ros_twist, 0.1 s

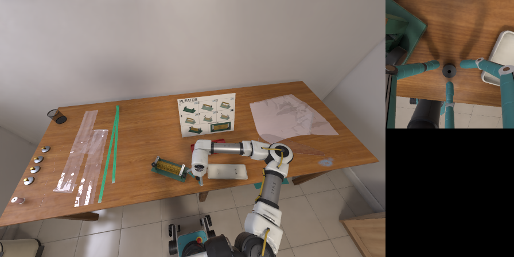R 428 -109 821, 0 0 -100, -43 -90 0, 43, tips 0 -28 199, 24 14 199, -24 14 200. Camera 164 -22 1762, 57 -11 -82, -20 -98 0

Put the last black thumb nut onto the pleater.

twist: {linear: {x: 0.000, y: 0.000, z: 0.000}, angular: {x: 0.00, y: 0.00, z: 0.00}}
gripper: {position: 0.043}
thumb: {thumb_x: 0.000, thumb_y: 0.000, thumb_z: 0.000}
index: {index_x: 0.000, index_y: 0.000, index_z: 0.000}
middle: {middle_x: 0.000, middle_y: 0.000, middle_z: 0.000}
